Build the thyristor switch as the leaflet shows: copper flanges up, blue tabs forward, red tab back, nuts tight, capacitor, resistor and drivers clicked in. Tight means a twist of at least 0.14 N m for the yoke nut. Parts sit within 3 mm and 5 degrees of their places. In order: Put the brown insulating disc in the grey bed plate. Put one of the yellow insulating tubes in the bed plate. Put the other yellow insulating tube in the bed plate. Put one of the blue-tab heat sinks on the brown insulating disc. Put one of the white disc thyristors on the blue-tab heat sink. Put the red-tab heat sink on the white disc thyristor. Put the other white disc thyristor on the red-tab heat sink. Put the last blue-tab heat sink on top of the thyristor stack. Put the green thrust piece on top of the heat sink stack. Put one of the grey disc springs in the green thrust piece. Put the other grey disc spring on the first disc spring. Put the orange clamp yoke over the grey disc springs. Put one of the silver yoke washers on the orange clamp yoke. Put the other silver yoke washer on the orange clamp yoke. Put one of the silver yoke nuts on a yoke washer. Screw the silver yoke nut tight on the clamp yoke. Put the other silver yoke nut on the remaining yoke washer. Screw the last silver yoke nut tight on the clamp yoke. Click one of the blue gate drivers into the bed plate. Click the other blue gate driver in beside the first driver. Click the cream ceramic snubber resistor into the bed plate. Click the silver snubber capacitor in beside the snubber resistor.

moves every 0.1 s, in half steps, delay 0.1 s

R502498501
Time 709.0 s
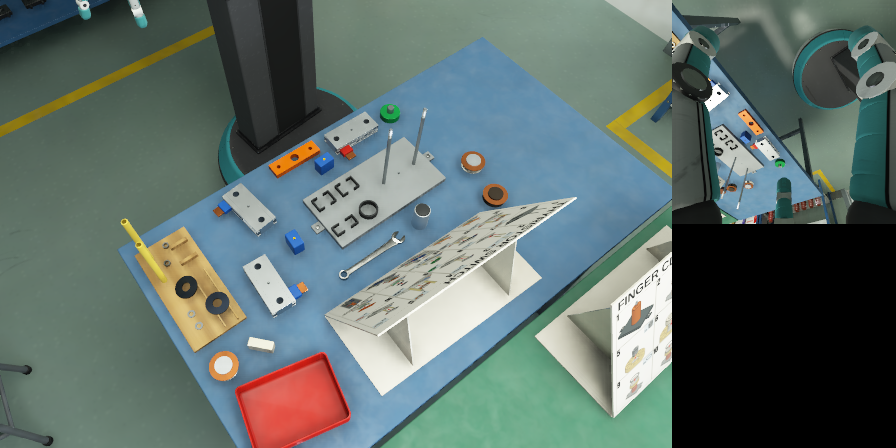C561 R403658463500600500574500567158t500410647i585472647m553573647r447573647l415472647e453536529

B501497500
B505491500
B510482500
B515473500
B520465500
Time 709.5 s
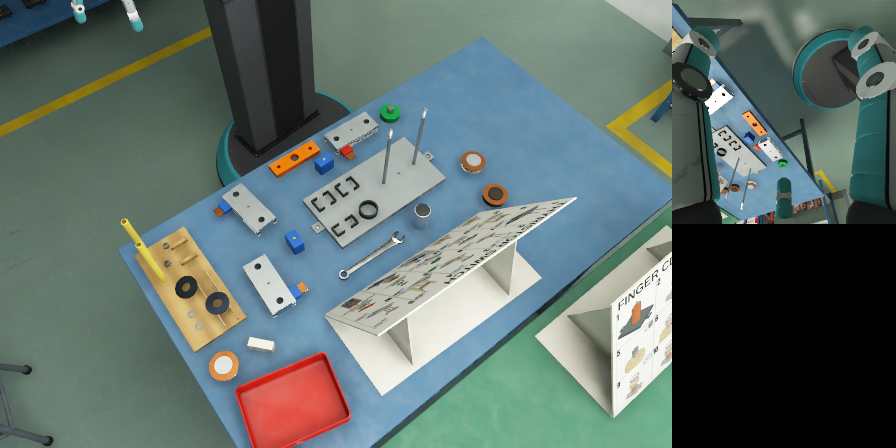C561 R401658456500600500574500567158t500410647i585472647m553573647r447573647l415472647e450536521

B524458500
B526451500
B528447500
B531444500
B532442500
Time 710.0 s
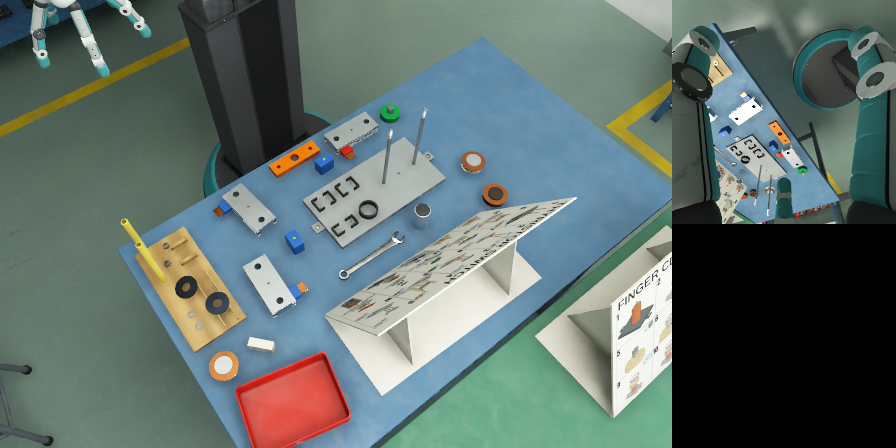C561 R391658426500600500574500567158t500410647i585472647m553573647r447573647l415472647e440536492

R501500498 B532442500
B531443500
B530445500
B528449500
B525455500
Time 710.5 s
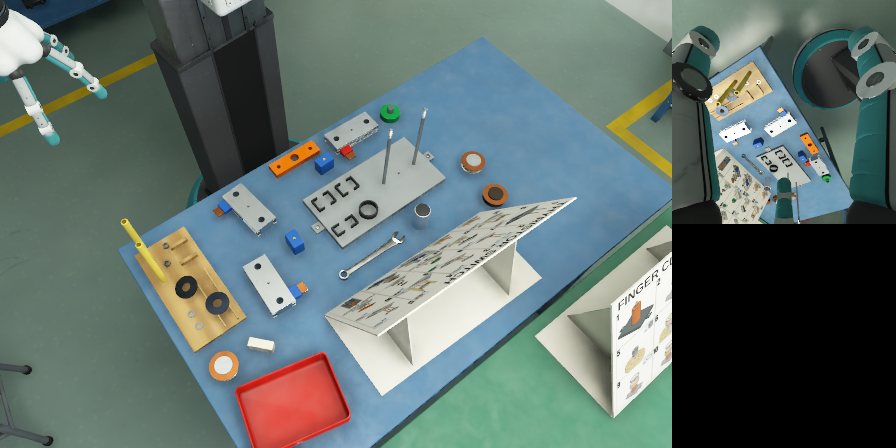C561 R379659392500600500574500567158t500410647i585472647m553573647r447573647l415472647e429536458

B522461500
B518468500
B513477500
B507486500
B503494500
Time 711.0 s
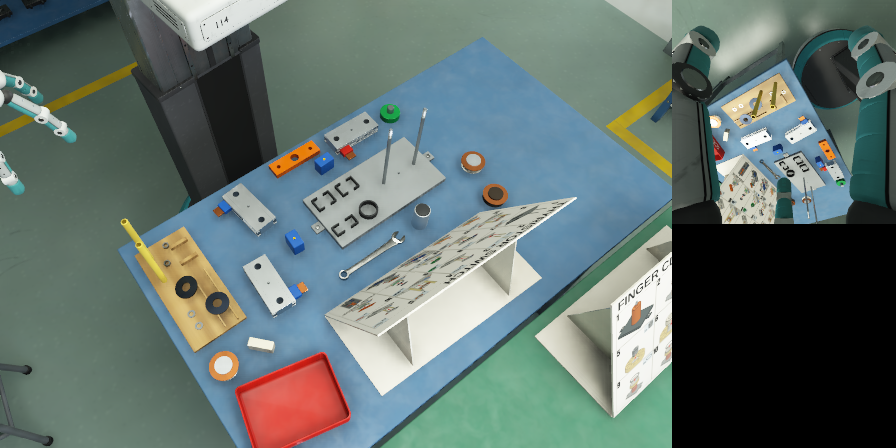C561 R373659375500600500574500567158t500410647i585472647m553573647r447573647l415472647e423536442

hold
hold
hold
hold
hold
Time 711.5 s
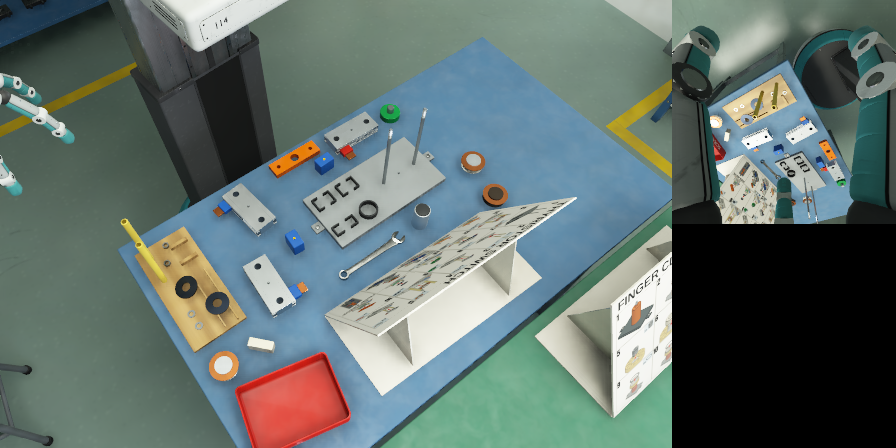C561 R373658376500600500574500567158t500410647i585472647m553573647r447573647l415472647e423536441

hold
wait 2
R502506501e500506500
R502518501e500518500
R502530501e500532500
R500538500e500540500
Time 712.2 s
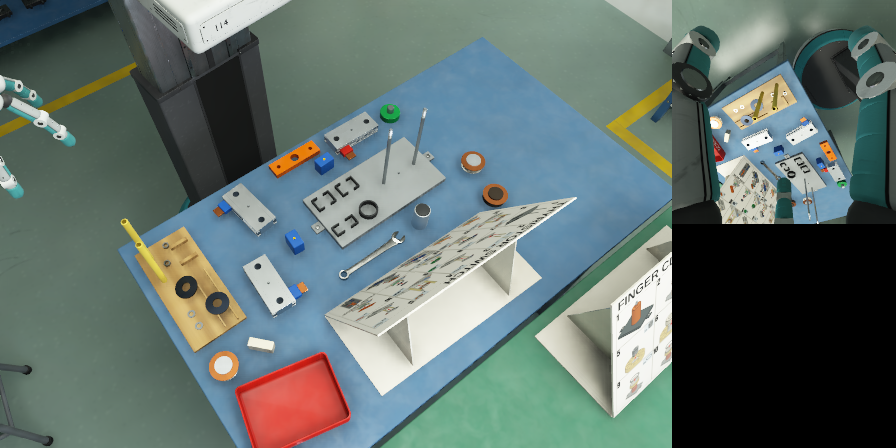C561 R373661375500600500574500567158t500410647i585472647m553573647r447573647l415472647e423538441

R500548500e498544496
R502550501e496544495
R502544501e498542499
R502538501e500540500
R502538501e500540500
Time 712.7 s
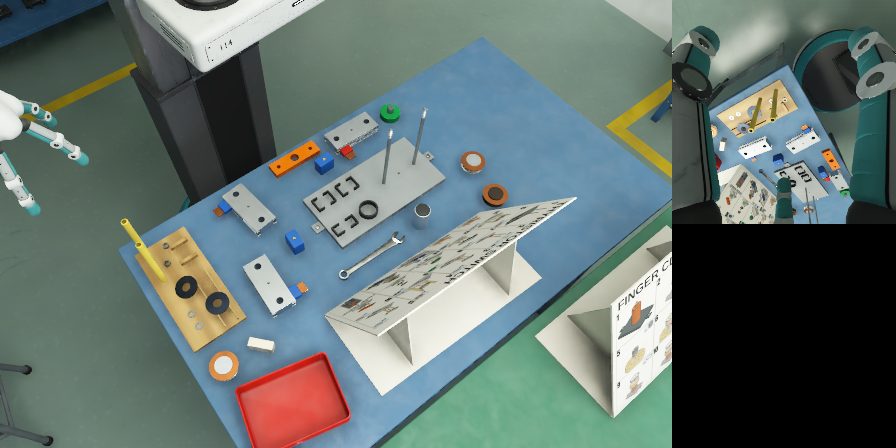C561 R373674375500600500574500567158t500410647i585472647m553573647r447573647l415472647e422551440

R502536501e502540501
R500540500e500542500
R500540500e500542500
R502538501e502540501
R502538501e502540501
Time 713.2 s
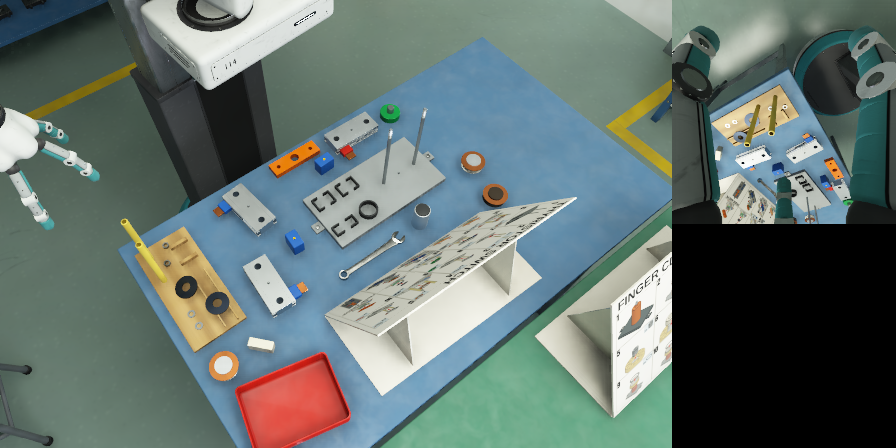C561 R373686375500600500574500567158t500410647i585472647m553573647r447573647l415472647e422563440

R502540501e500542500
R502540501e500542500
R500536500e502540501
R500530500e504538505
R502518501e504528505
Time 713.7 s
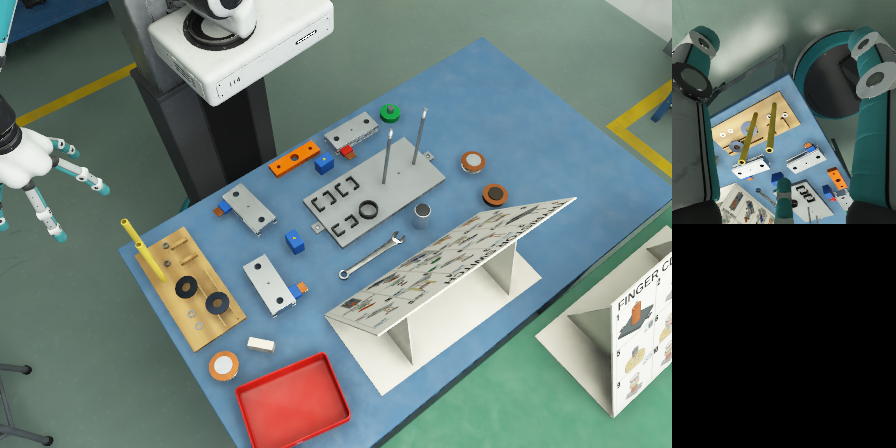C561 R373696375500600500574500567158t500410647i585472647m553573647r447573647l415472647e422572440

hold
hold
hold
hold
hold
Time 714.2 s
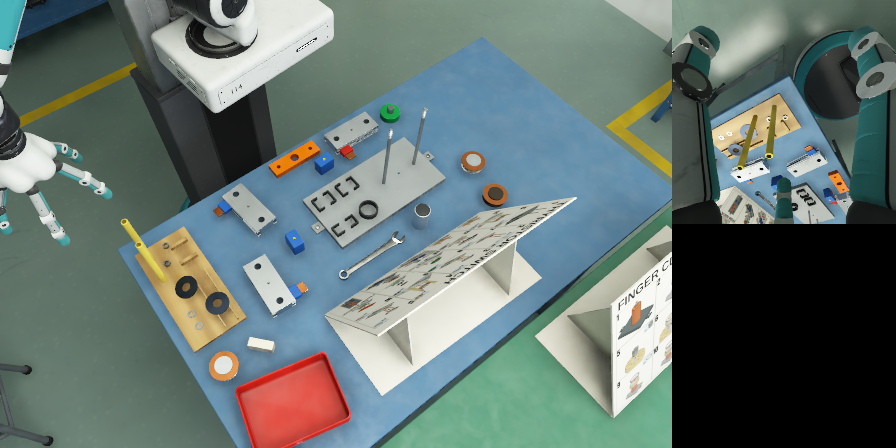C561 R373698375500600500574500567158t500410647i585472647m553573647r447573647l415472647e423575441

R518488499500506500500t500502500i498501500m499498500r501498500l502501500
R541476496498516499500t500506500i494502500m497495500r503495500l506502500
R570468491498528499500t500509500i492503500m495493500r505493500l508503500
R595466488498536499500t500510500i490503500m494492500r506492500l510503500
R611464487497542498500t500509500i490503500m494492500r506492500l510503500
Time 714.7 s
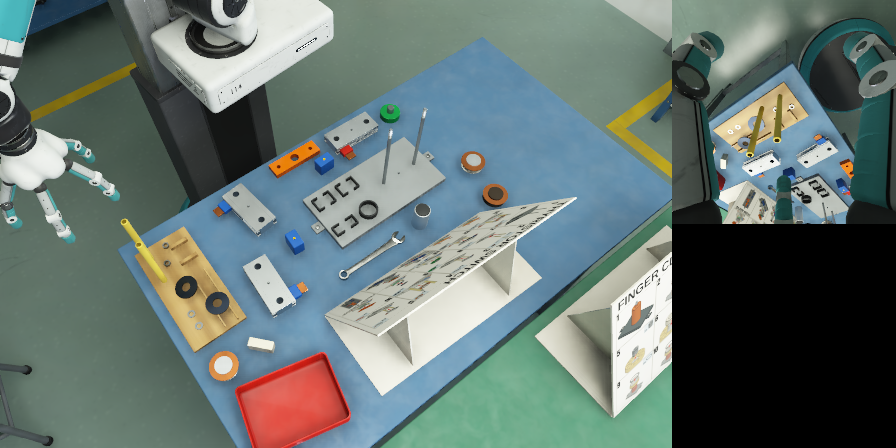C561 R385693374500600499584500555149t500418647i578475647m549567647r451567647l422475647e430573447

R617462487497544498500t500507500i490503500m493491500r507491500l510503500
R618462485498546496500t500506500i490503500m494491500r506491500l510503500
R618462485496546495500t500505500i490503500m494491500r506491500l510503500
R618462485496546495500t500506500i490504500m494491500r506491500l510503500
R619462486498546493500t500507500i490504500m493491500r507491500l510504500
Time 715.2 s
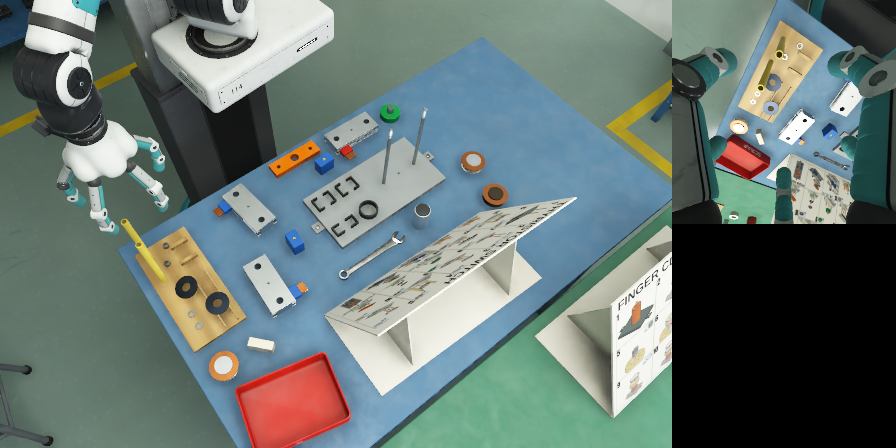C561 R417682369501600495599500515120t500429647i563479647m539554647r461554647l437479647e439570459

R621466487498546493500t500508500i489504500m493491500r507491500l510504500
R621470490499546494500t500509500i489503500m493491500r507491500l511504500
R622474496499548494500t500509500i489503500m493491500r507491500l511503500
R623480501498550496500t500509500i489503500m493491500r507491500l511503500
R625486505498550496500t500508500i489504500m493490500r507490500l511503500
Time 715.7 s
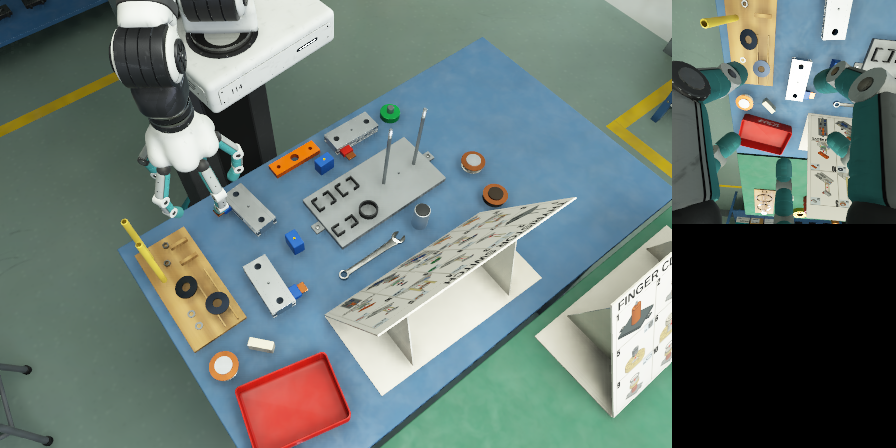C561 R447675367502600493597497474093t500440647i550484647m531542647r469542647l450484647e441570464

R624490510499550494500t500509500i488504500m493490500r507490500l512504500
R623496514498550496500t500510500i494502500m497495500r503495500l506502500
R623500517498548496500t500511500i494502500m497495500r503495500l506502500
R624504523498548496500t500511500
R623508524500550497500t500503499i495502499m497496499r504496499l505502499
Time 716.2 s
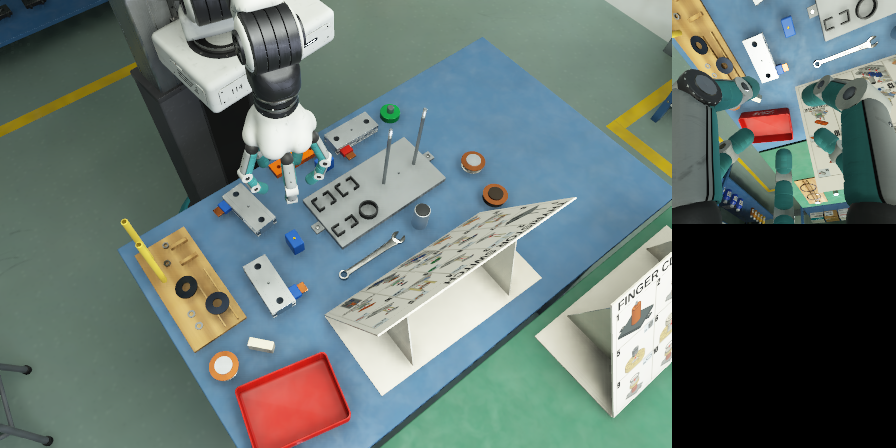C561 R485673371499600491571494429064t500456647i536488647m523531647r477530647l464488647e444570459

R622512529500550497500t500511497i483505494m489486494r511486494l517506494
R621516530498550499500t500503500i500500499m499500500r501500500l501500500
R618520533497550498500t500504499i497501499m498497499r502497499l503501499
R617522535497548498500t500500501i508497502m505507502r495507502l492497502
R615524538497548498500i505498502
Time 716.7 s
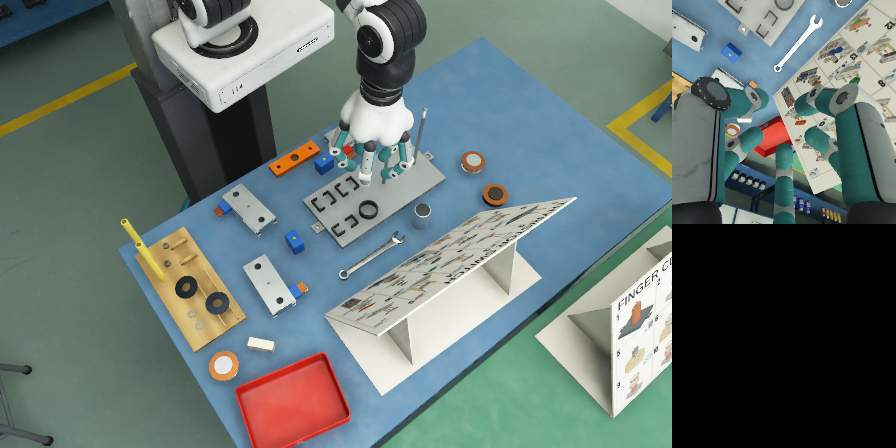C561 R515676378495599490534492406048t500464646i529491645m518525645r482525645l471491645e454572452

R615528541498548499500t500500501m503504501r497504501
R614530542497548500500
R611532543496548499500i501500500
R610534544496546499500
R608536543496546499500
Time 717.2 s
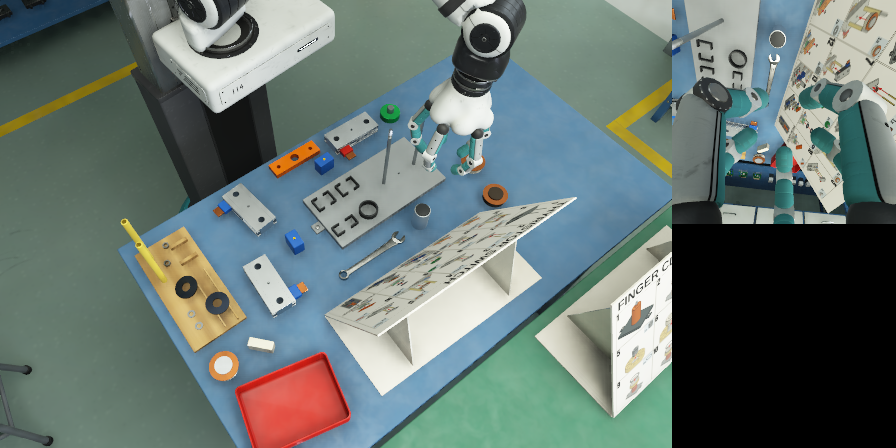C561 R550685391489599490485488402055t500464647i534489647m521529646r479529646l466489646e479582444

R608542540494548501500
R607546538493548499500
R604552535494548498500
R601560533494550498500
R596570526492550497500
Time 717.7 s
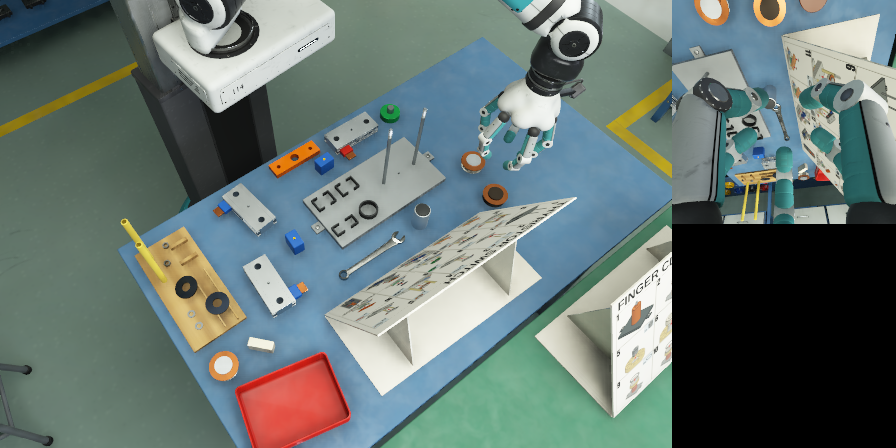C561 R580698402483598491443483420055t500464647i534489646m521529646r479529646l466489646e505602441

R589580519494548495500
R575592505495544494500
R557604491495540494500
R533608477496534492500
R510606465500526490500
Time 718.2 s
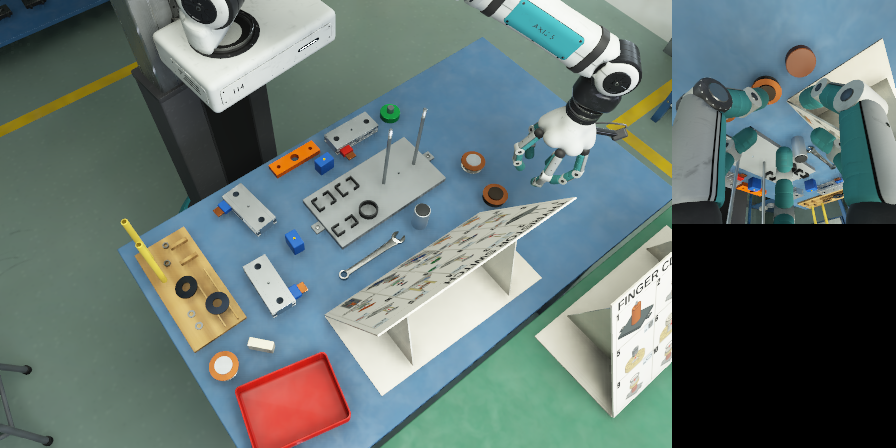C561 R602723404482598493415481452055t500464647i534489646m521529646r479529646l466489646e521632438

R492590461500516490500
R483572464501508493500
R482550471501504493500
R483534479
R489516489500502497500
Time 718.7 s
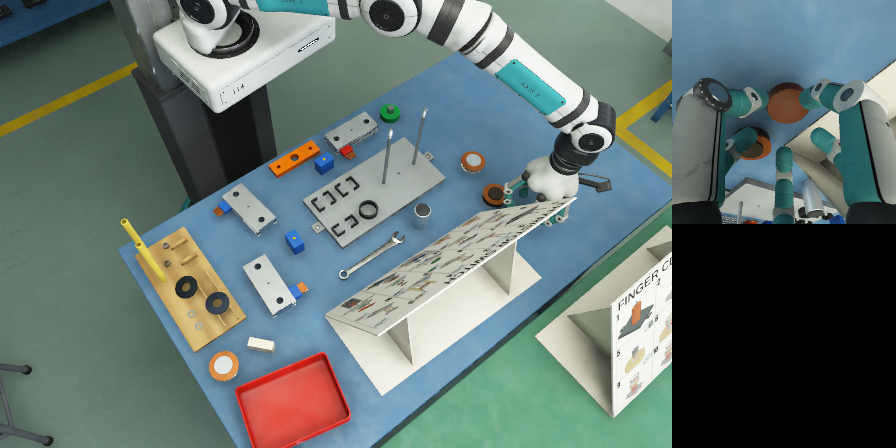C561 R600743396487599495409486462055t500464647i534489646m521529646r479529646l466489646e521639433

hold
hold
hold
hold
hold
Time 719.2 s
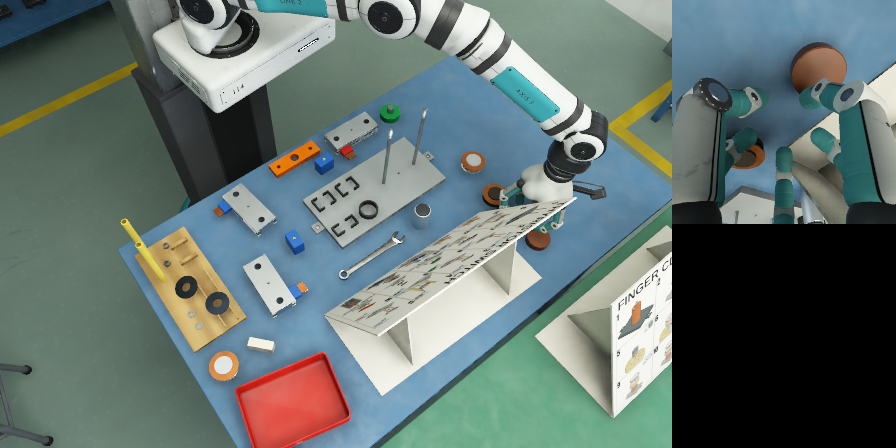C561 R599746395488599495408487463055t500464647i534489646m521529646r479529646l466489646e521640432

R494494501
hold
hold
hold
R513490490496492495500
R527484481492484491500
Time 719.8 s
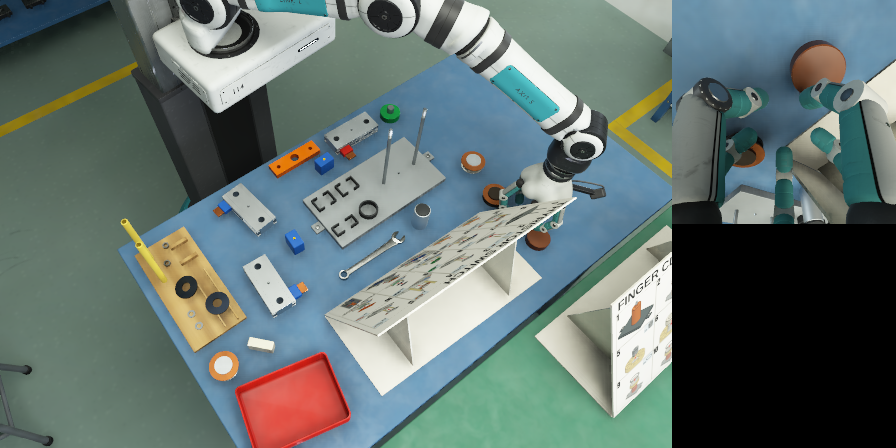C561 R599745395488599495408487463055t500464647i534489646m521529646r479529646l466489646e521639432

R536482480490470490500
R537486488492456494500
R529494502499446502500
R519504512504442508500
R507508508505444509500
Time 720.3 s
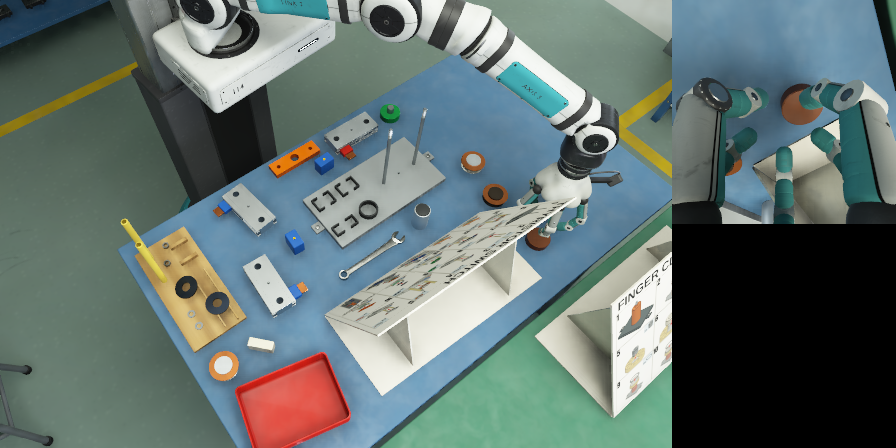C561 R609742391496599488425489435055t500464647i534489646m521529646r479529646l466489646e522643433

R498508499505448506500
R490504480505454504500
R484504468502462501500
R484502465500474500500
R488498470500484500500
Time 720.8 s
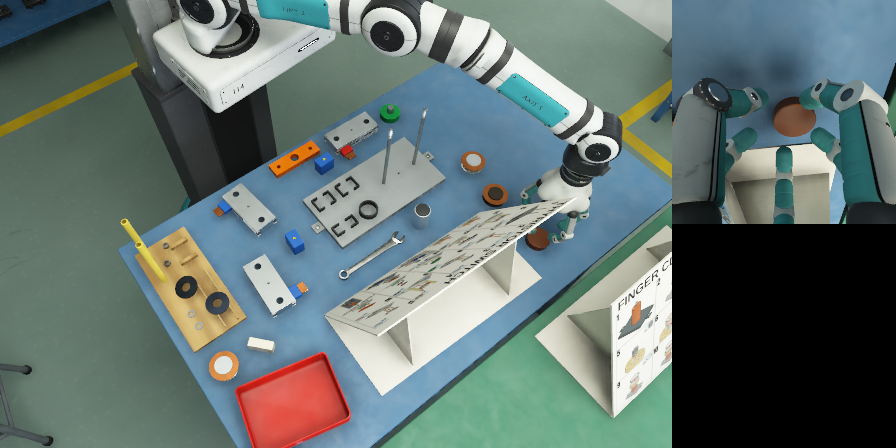C561 R608745387496599489465488407055t500464647i534489646m521529646r479529646l466489646e522648431

R491498483
hold
R496498502498500499500
hold
R497496500
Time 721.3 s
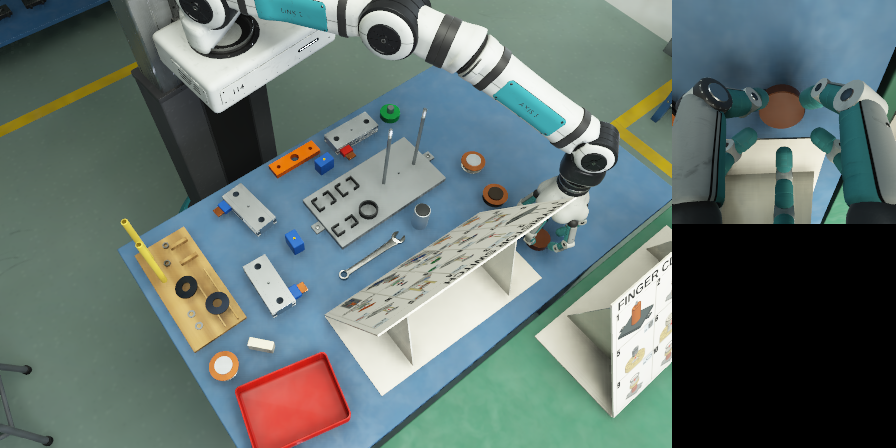C561 R607745384496599489470488405055t500464647i534489646m521529646r479529646l466489646e521647430

R496500499
R496512499
R497524500
R497528500
R497522500
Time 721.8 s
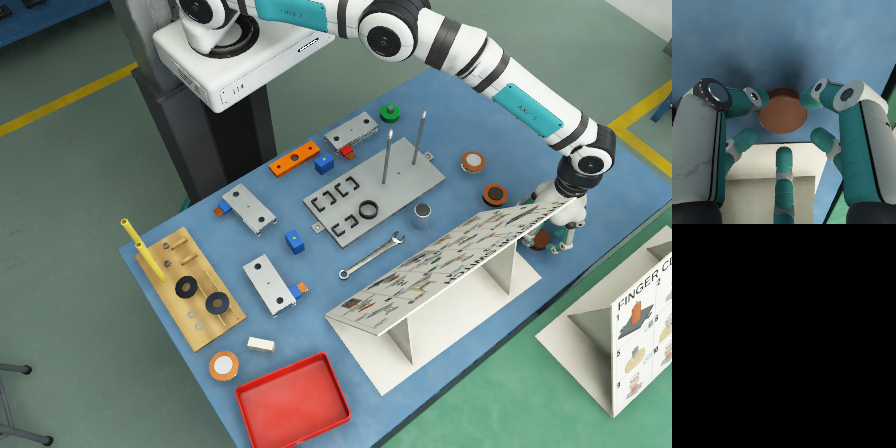C561 R607749384496599489470488405055t500464647i534489646m521529646r479529646l466489646e522651430

R497512500
hold
hold
Rt500502500i499500500m499499500r501499500
Rt500505500i496501500m497496500r502496500l504501500
hold
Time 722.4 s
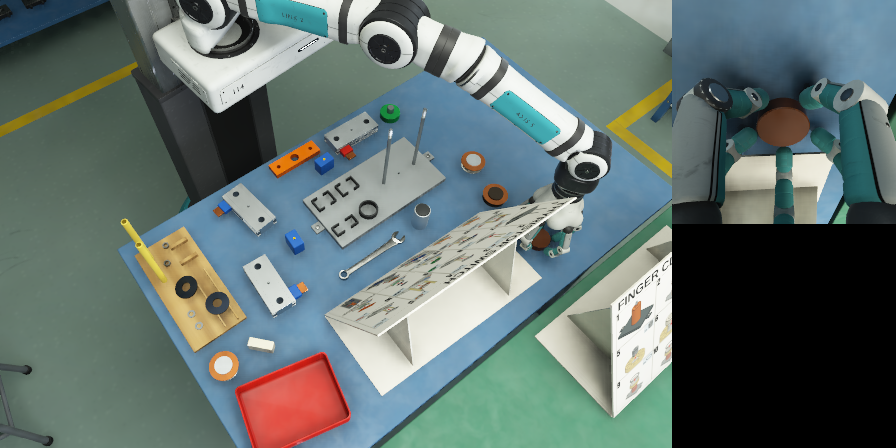C561 R607752384497599489470488405052t500466647i533489646m520528646r480528646l467489646e522653430

Rt500505500i496502500r502496500
Rt500501500i495502500m497496500r501499500l504502500
Rm500501500r500501500
Rt500502499i499500499m499499499r501498499l500501500
Rt500507497i493502496m495493496r506492496l507502497
Rt500512495i486504493m491486493r510486493l514504494
Rt500514494i482506492m489484492r512484492l518505492
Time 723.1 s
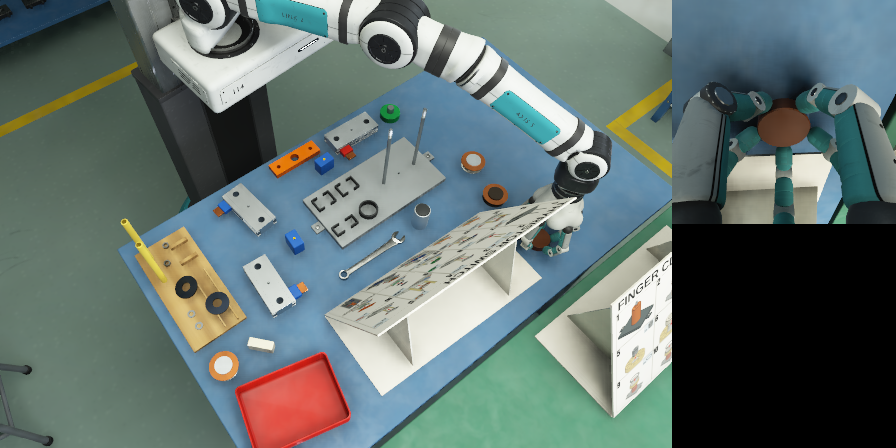C561 R607752384496599489470488405046t500469646i529491646m518525646r481525646l470490646e522653430

hold
Ri484506493
Rm489486493r510485493
hold
hold
R496474499
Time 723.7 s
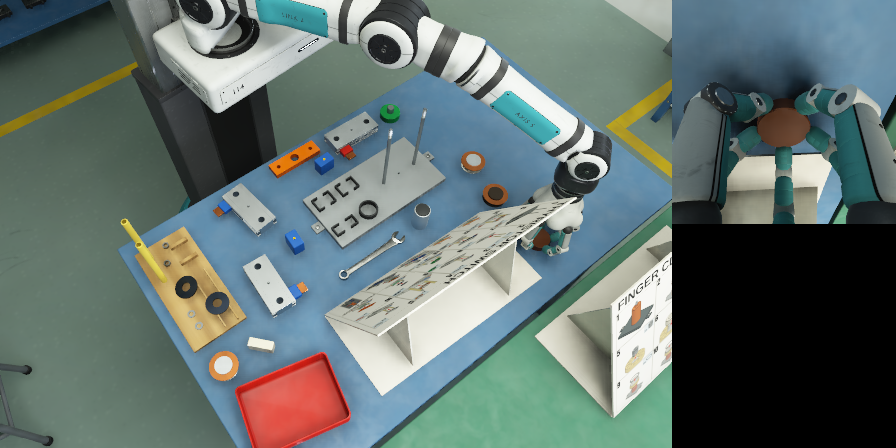C561 R607752384496599488470488405044t500470646i528491646m518524646r482525646l471490646e522653430

R496450499
R497422500
R496408502
R497396500
R497394500
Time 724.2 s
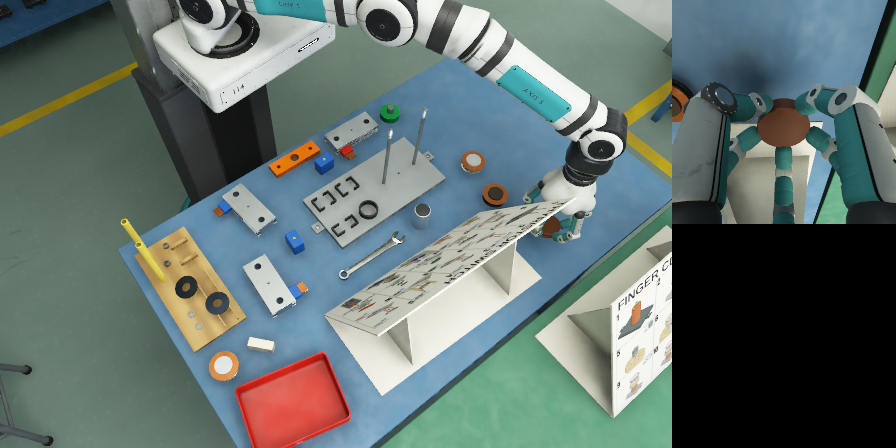C561 R607731384497599488470488405044t500470646i528491646m518524646r482524646l471490646e520638430

R497394500
R496396502
R496394502
R497394500
R496402499
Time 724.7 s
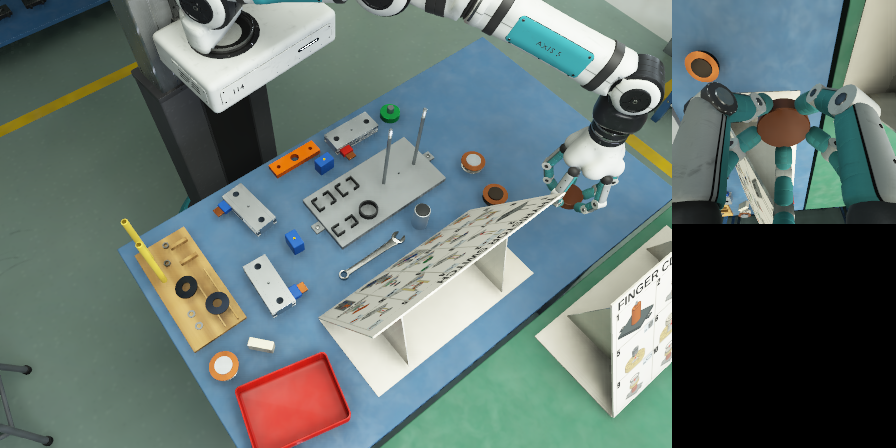C561 R607705384497599488470488405044t500470646i528491646m518524646r482524646l471490646e517628432

R494418501
R494452501
R494482501
hold
hold
hold
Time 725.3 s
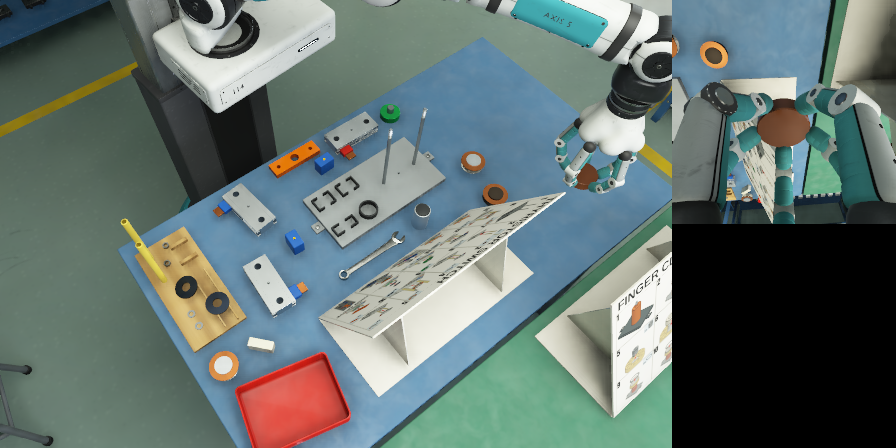C561 R607691384496599488470488405044t500470646i528491646m518524646r482524646l471490646e515624432

hold
hold
R496498502
hold
R494498501498500499500
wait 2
R493488502502494501500
R487482507503484502500
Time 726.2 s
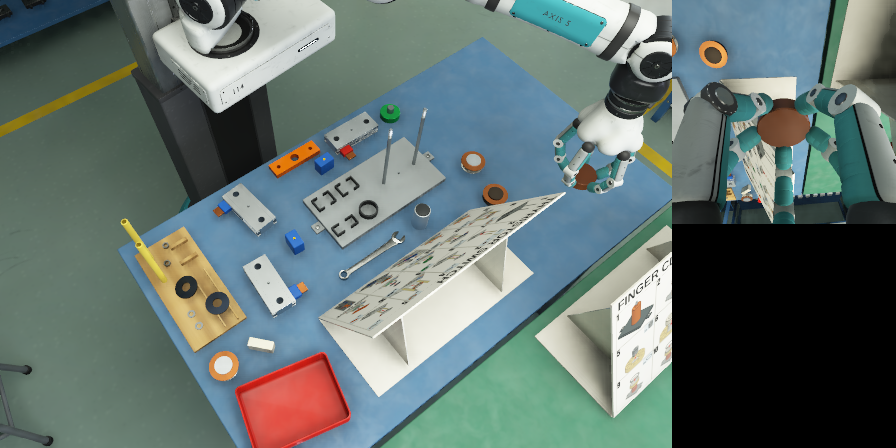C561 R607692384497599488470487405044t500470646i528491646m518524646r482524646l471490646e515623433

R476484512505468504500
R468494516505456506500
R464498517507448508500
R461502521508442506500
R458502521509438507500
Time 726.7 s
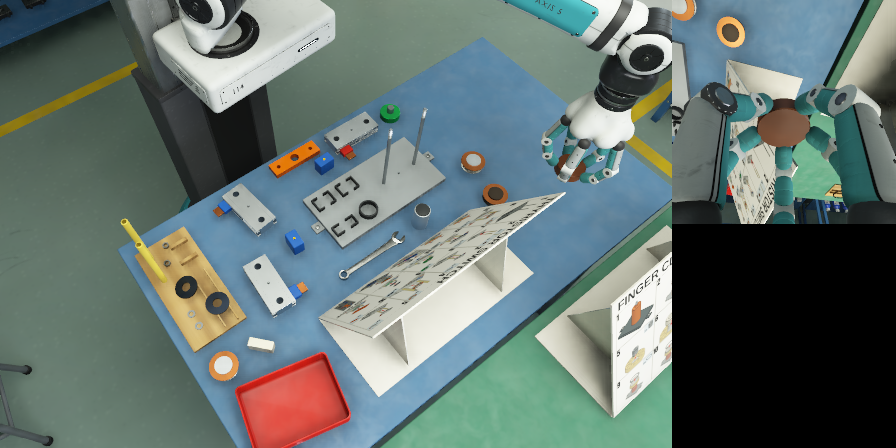C561 R600690388495600491509492401044t500470646i528491646m518524646r482524646l471490646e509611435

R458500521509438507500
R458500521511438506500
R458500521511438506500
R458502521509438505500
R459502524510436503500
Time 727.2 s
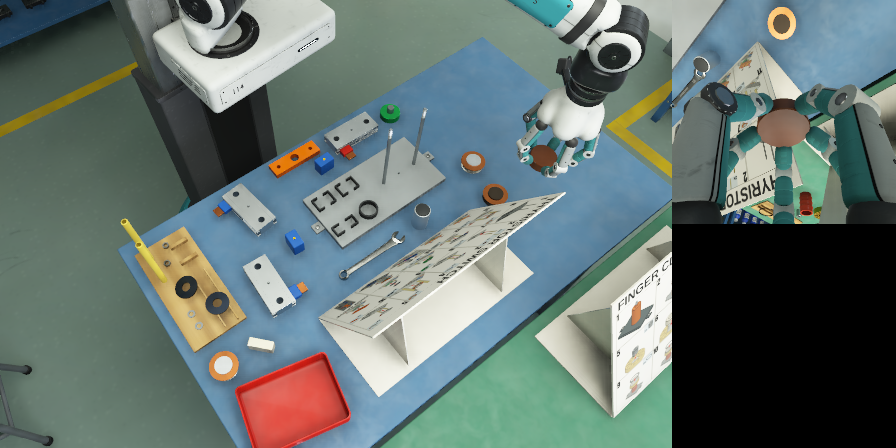C561 R589691394493600497564502423044t500470646i528491646m518524646r482524646l471490646e502601437

R459500524512436504500
R458500521512438504500
R460502519512438501500
R458502521513438500500
R458500521513438500500
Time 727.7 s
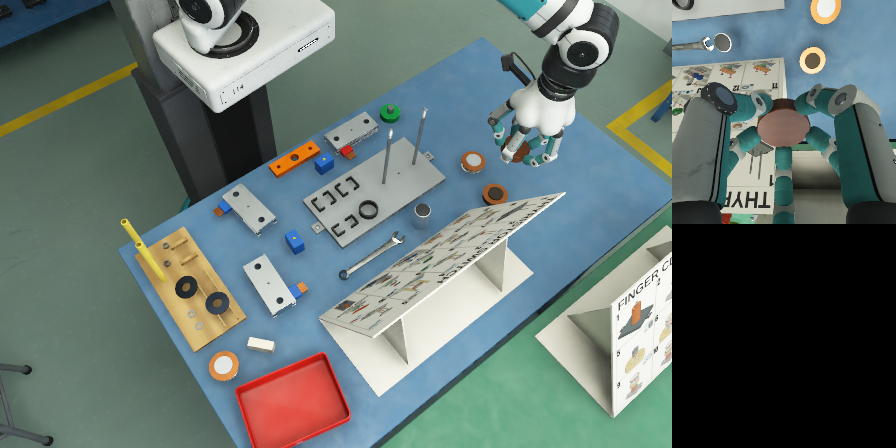C561 R578692400491600503596509474044t500470646i528491646m518524646r482524646l471490646e496594439

R458500521513436500500
R458502521513436500500
R458502521511438499500
R460502522512438497500
R458502521514438498500
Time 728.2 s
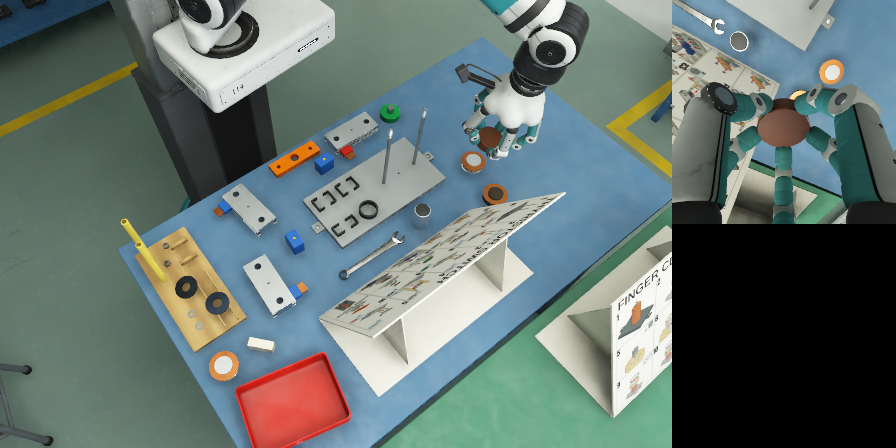C561 R568693407489599508594508534044t500470646i528491646m518524646r482524646l471490646e490589442

R458502521514438495500t500513495i484505494m490486493r511485492l517505492
R458500521514438495500
R458500521514438495500
R460502522515438494500
R460502522516438492500
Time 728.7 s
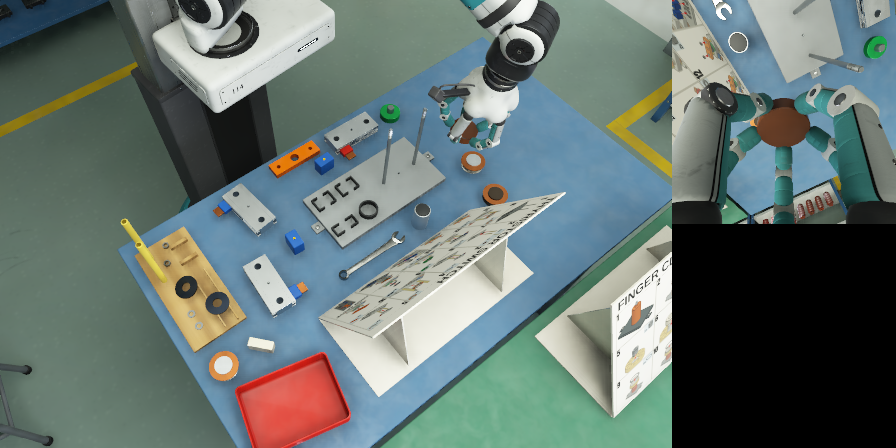C561 R557694413486598514558497581044t500470646i528491646m518524646r482525646l471490646e484584444

R458502521516438492500
R458502521516438492500
R458502521515440491500
R458502521515440491500
R460500519516440489500
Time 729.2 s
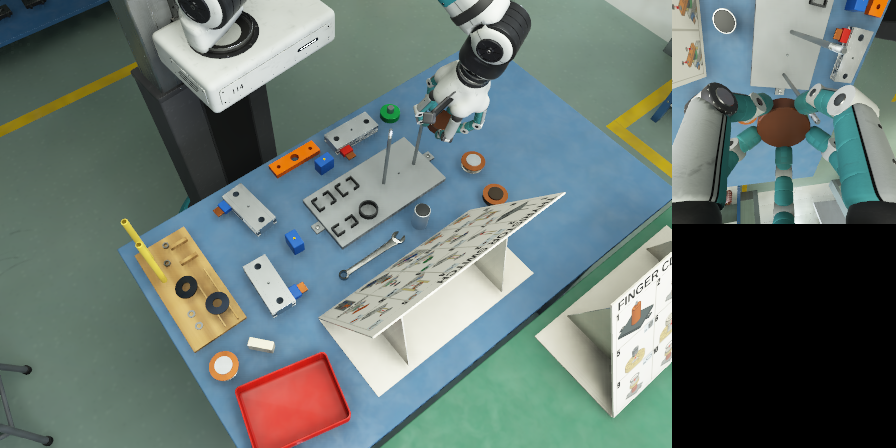C561 R546696419484597519502481598044t500470646i528491646m518524646r482525646l471490646e478581446

R463502519516442489500
R465502519515448491500
R467502517513454493500
R472502514512460491500
R480510510508472493500
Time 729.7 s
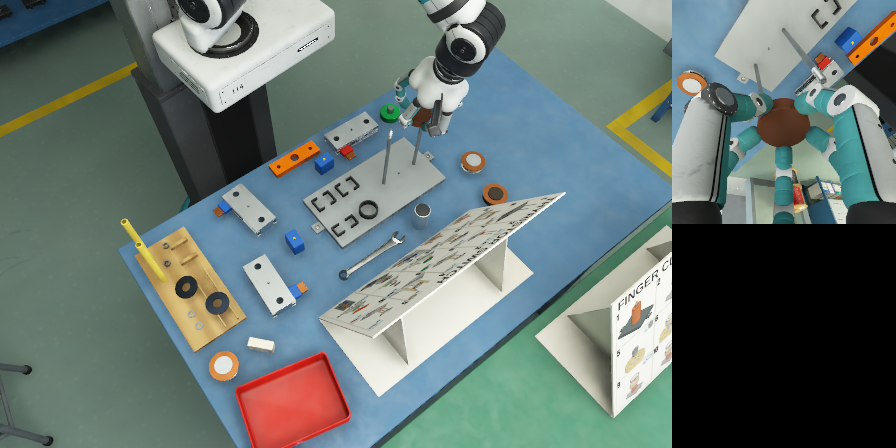C561 R537697424482595524453470583044t500470646i528491646m518524646r482525646l471490646e474578448

R487516507505484496500
R493510502
hold
R497498500500500500500
Ri484506492r510485492
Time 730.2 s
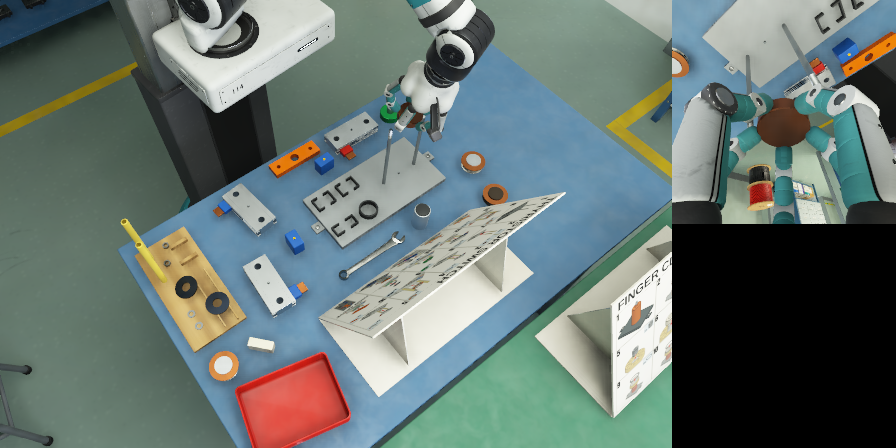C561 R535699425481595525444469577044t500470646i528491646m518524646r482524646l471490646e474579447

hold
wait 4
R498516499
R497536498500498500500
R497552498
R498560499
